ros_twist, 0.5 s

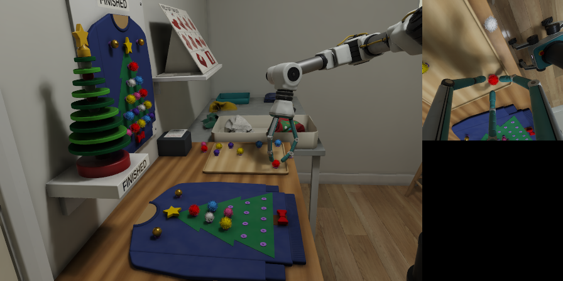R 428 -297 863, 13 22 -97, -51 85 13, 37, tips 0 -25 199, 21 12 199, -21 12 200. Base. Camera 466 717 1281, 17 -93 -32, -98 -16 -6

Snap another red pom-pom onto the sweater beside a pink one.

twist: {linear: {x: -0.003, y: -0.001, z: -0.013}, angular: {x: 0.00, y: 0.00, z: 0.00}}
gripper: {position: 0.021}
thumb: {thumb_x: 0.000, thumb_y: 0.011, thumb_z: 0.001}
index: {index_x: -0.003, index_y: -0.003, index_z: 0.001}
middle: {middle_x: 0.005, middle_y: -0.002, middle_z: 0.001}
cmd_vel: {linear: {x: 0.000, y: 0.000}, angular: {z: 0.000}}
